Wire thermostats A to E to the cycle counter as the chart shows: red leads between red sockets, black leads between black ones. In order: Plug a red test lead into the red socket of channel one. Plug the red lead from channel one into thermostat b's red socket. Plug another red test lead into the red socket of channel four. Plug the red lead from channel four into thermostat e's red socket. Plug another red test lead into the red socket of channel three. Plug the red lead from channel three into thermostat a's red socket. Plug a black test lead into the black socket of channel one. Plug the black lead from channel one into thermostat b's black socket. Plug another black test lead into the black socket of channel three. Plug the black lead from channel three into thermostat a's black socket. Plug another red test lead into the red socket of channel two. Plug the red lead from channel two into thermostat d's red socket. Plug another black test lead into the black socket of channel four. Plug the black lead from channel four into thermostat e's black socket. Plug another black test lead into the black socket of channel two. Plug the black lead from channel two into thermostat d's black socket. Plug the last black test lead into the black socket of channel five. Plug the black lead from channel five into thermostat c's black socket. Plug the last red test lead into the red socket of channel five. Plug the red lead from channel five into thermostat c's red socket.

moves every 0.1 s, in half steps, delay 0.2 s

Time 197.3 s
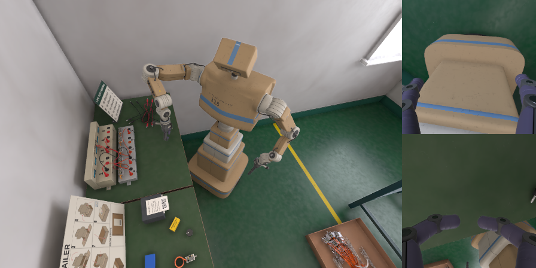C552 R453755441502600498517502598022t500481630i500519631e431665487 L617846432488596524448515416126t500575646i500426647e655738442

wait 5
R499498502
hold
R499498504
hold
hold
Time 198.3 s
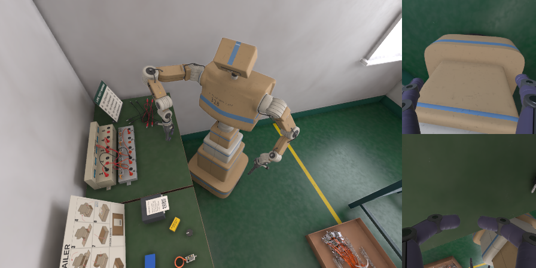C552 R455759443505600499523500597022t500481630i500519631e430668488 L617846432488596524448515416126t500575646i500426647e655738442

B500500499
B500500490
B500500474
B499501457
B499501445
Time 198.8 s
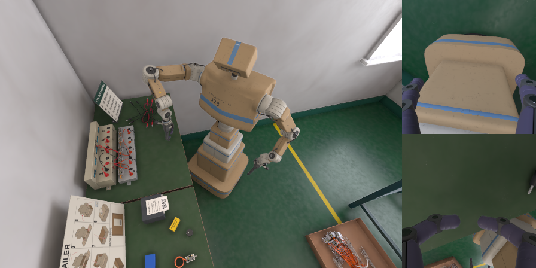C552 R454759445505600499525500597022t500481630i500519631e430668489 L616846431489596524446515417126t500575646i500426647e654738441

B499501439
B500501440
B500501447
B500500460
B499500477
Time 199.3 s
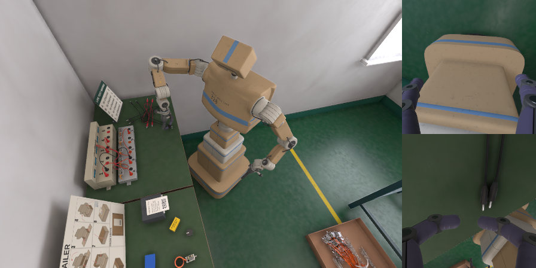C552 R449759467505600498545500589022t500481630i500519631e434668514 L604846420494596526430515430126t500575646i500426647e644738422

hold
hold
hold
hold
hold
